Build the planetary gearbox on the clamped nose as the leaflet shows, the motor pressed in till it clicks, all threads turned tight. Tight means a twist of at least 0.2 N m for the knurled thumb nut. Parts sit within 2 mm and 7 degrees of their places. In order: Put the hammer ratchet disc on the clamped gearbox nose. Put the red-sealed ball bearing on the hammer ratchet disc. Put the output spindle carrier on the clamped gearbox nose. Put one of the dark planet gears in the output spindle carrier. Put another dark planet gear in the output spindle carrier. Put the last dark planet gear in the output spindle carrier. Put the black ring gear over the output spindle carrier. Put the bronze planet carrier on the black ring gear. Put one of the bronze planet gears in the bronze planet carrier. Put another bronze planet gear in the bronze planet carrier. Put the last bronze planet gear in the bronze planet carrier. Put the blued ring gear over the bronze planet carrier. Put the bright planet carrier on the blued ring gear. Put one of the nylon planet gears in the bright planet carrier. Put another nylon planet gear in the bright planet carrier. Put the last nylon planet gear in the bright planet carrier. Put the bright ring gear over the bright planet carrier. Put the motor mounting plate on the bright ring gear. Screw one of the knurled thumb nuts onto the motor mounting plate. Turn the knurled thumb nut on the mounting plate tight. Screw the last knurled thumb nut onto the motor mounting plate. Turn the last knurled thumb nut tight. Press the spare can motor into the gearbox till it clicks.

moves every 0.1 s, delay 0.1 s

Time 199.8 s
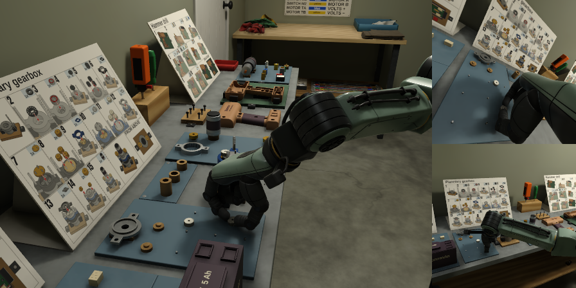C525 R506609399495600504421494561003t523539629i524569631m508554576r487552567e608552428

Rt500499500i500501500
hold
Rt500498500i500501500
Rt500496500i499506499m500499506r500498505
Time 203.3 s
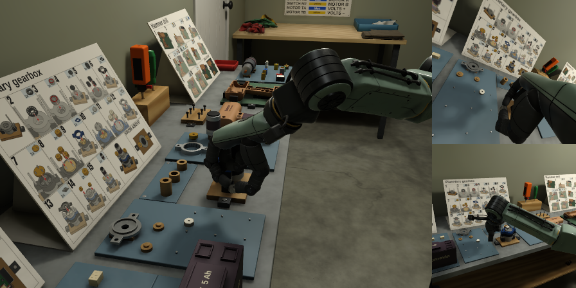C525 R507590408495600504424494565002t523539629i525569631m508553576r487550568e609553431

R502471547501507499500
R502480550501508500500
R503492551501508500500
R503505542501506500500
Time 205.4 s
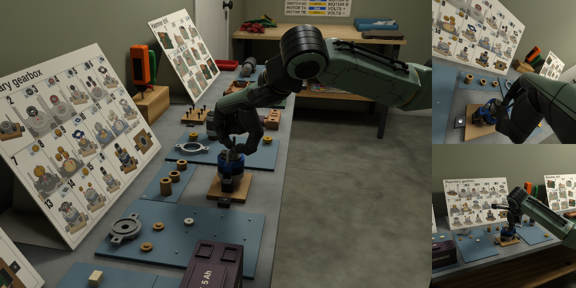C525 R509591436496600505434493575003t523539629i525569631m508554576r487552567e615555438

hold
Rt500503499i500497498
Rt500499500i500499500
Ri500501500
Rt500499500
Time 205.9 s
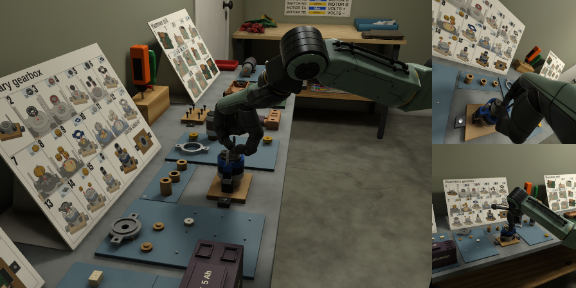C525 R509591436496600505434493575003t522539629i524568631m508554576r487552567e615555438

Rt500498500i500503500m500500501r500499501
Rt500497500i499506500m500499506r500498505
Rt500499500m500498509r500497508
Rt500501500m500498509r500497508
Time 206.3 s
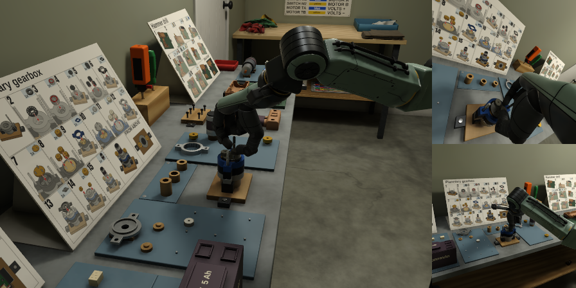C525 R509591436496600505434493575008t522537629i524573631m508553580r487550571e615555438

Rm500500507r500499506
Rr500500504
Rm500500503
Rm500500502
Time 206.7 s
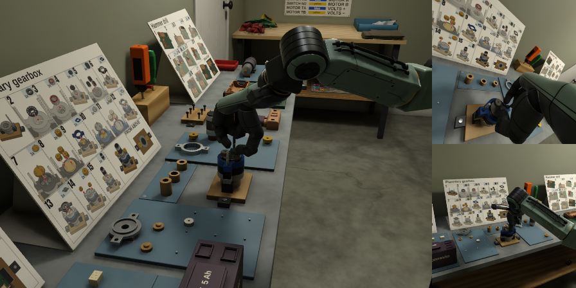C525 R509591436496600505434493575007t522538629i523575631m508552589r487549579e615555438

hold
R499492498500499500500t500497500i500503499
R497476495500498500500
R492473486500494500500
R484486474500487500500
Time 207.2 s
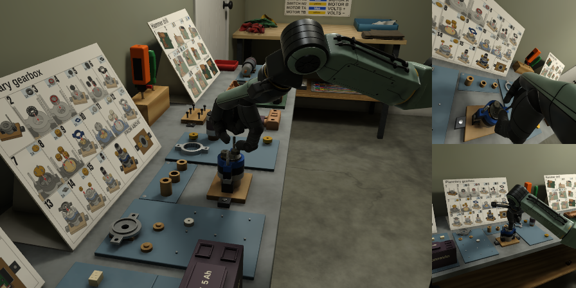C525 R508584434495600505432493573011t522535629i523578630m508552590r487549579e612554436

R479502466500483500500
R478513463500483500500
R478520463499483500500
R479524463499482500500
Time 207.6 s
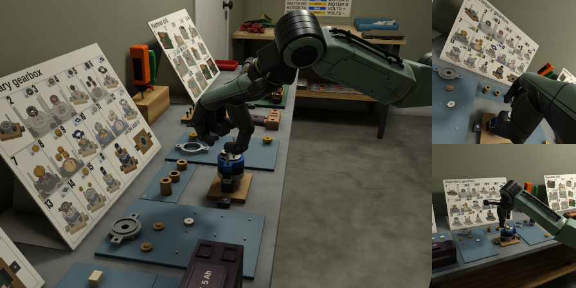C525 R499586419495600504417493555011t522535629i523578630m508552590r487549579e607553433

R479526464499482500500
R479529464499482500500
R481528468499484501500
R486523475499488501500
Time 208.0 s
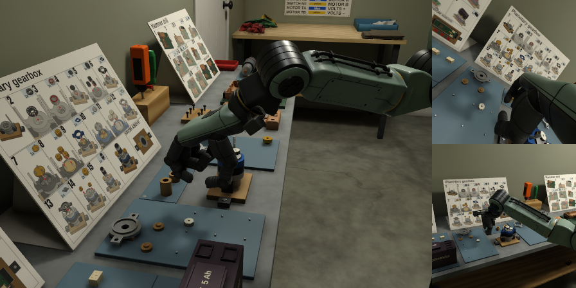C525 R490598404495600503405495531011t522535629i523578630m508552590r487549579e601551430

R492516485499493501500
R496507494499497501500
hold
hold
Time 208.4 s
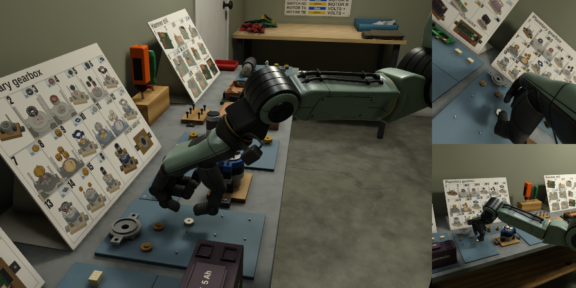C525 R486603398494600502403494522011t522535629i523578630m508552590r487549579e599550429

hold
R500507500
R500513500
R500513500
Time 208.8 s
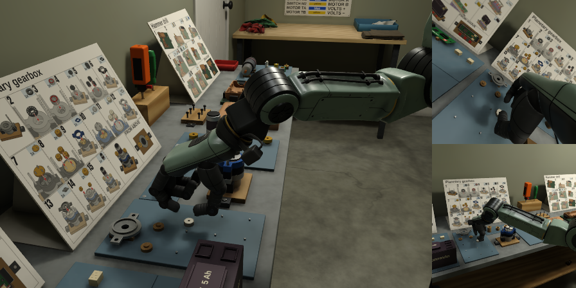C525 R486605398494600502403494522011t522535629i523578630m508552590r487549579e599550429

R500510500
hold
R501501500
hold
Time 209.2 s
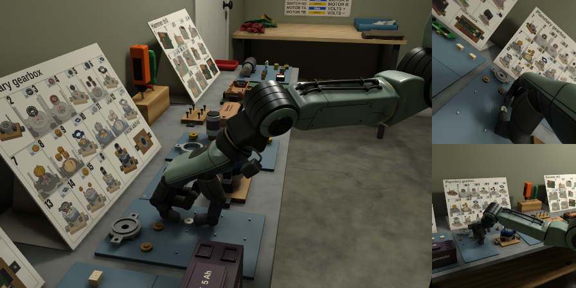C525 R486609398494600502403494522011t522535629i523578630m508552590r487549579e599550429

hold
Rt500502500i500499500
Rt500505500i500495500
hold
Ri501495500
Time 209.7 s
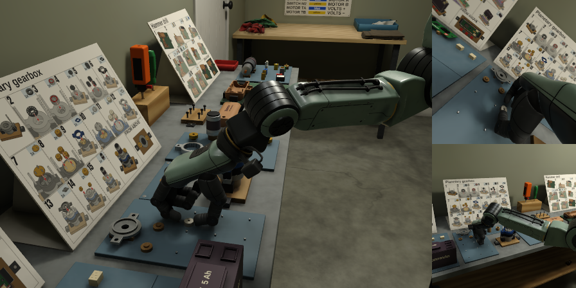C525 R486609398494600502403494522006t522538629i524575630m508552590r487549579e599550429

Ri501495500
Ri501495500
Rt500501500i500495500
Rt500499500i499500500
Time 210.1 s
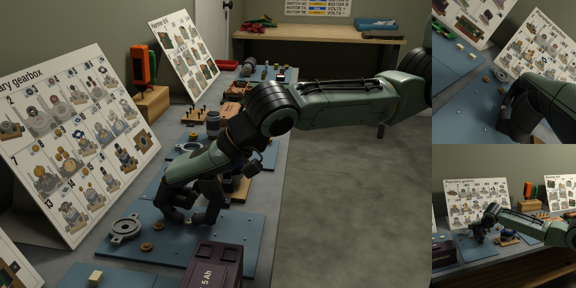C525 R486609398494600502403494522002t522540629i525570631m508552590r487549579e599550429

Rt500502498i500499498m500500499r500500499
Rt501504498i501497498m500499496r500500496
R500499500t501505498i501495498
R500490500m500500496r500500496
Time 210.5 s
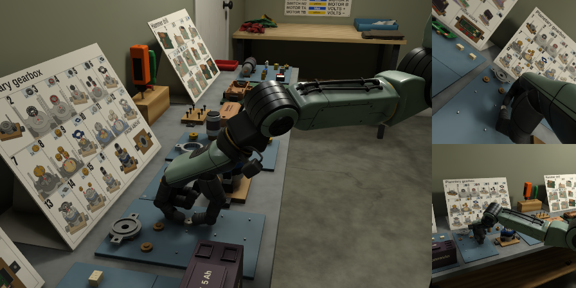C525 R486609398494600502403494522002t522540629i524569630m508552588r487549578e599550429

R500483500t500505498m500500496r500500497
R500487500m500500496r500500497
Rm500500496r500501497
hold
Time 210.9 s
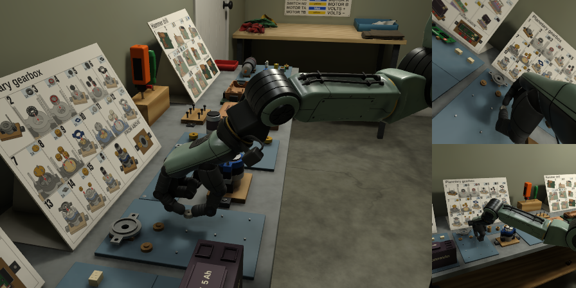C525 R487604398494600502403494522002t522540629i525569630m508552583r487549573e599550429

Rm500500496r500501497
R500497501
R505484508500497500500m500501497r500501497
R511471517500494500500
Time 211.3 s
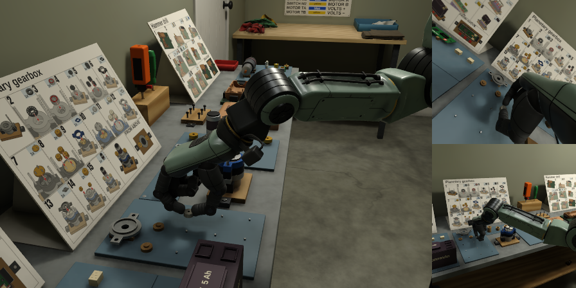C525 R487603399494600502403494522002t522540629i525569630m508552578r487550569e600551430

R517465527500491500500
R522466534500489500500m500501499r500501499
R525470538499487499500
R526474540500486499500
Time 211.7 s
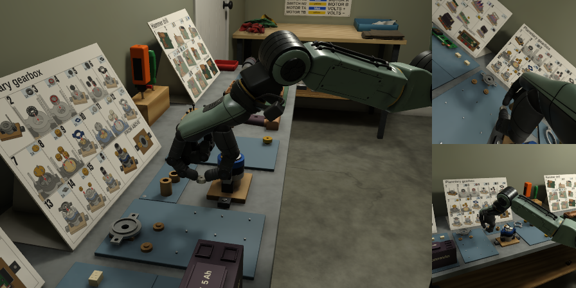C525 R495588411493600500400493507003t522540629i525569630m508554576r487551567e611554437

R526484542500485500500
R526496541500486500500
R519511528500491499500
R509520513500496499500
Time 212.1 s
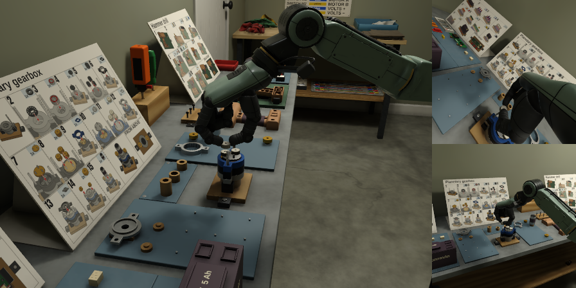C525 R506583428493600499401493487003t522540629i525569630m508554576r487552567e621556442

R502516504
R500506501
R500500500501500500500
hold
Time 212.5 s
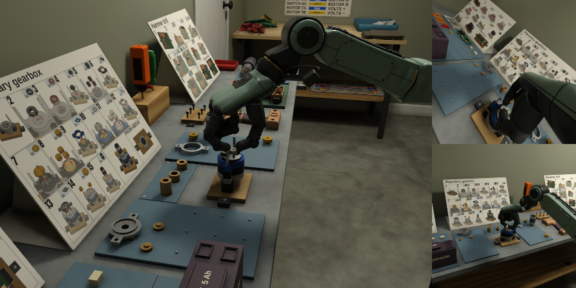C525 R507588430494600499401494484003t522540629i525569630m508554576r487552567e623556442

hold
R501501500
R501503500
R501504500
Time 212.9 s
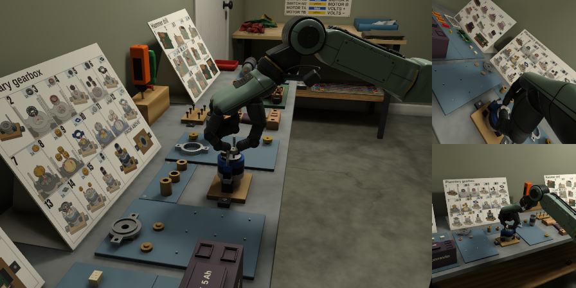C525 R508588430494600499401494484003t522540629i525569630m508554576r487552567e623556442

R501504501
R501503501
hold
hold
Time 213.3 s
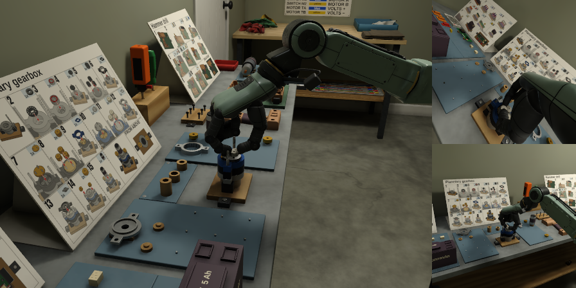C525 R508590430494600499401494484003t522540629i525569630m508554576r487552567e624556442

hold
R499502499
R499504499
hold
